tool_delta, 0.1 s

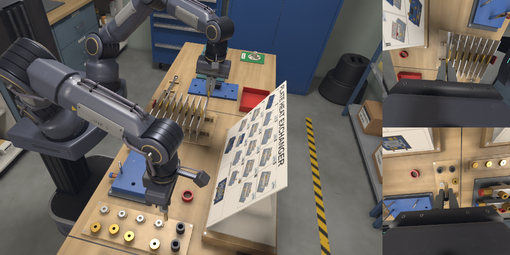R -41 585 356, 0 100 0, -24 0 -97, 11. L 87 544 796, -6 100 0, -98 -6 18, 3. Base. Camera 756, 3 67 74, 100 -4 0

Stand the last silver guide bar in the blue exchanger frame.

R454462498500500500489 L506519498480503481497 B500500500
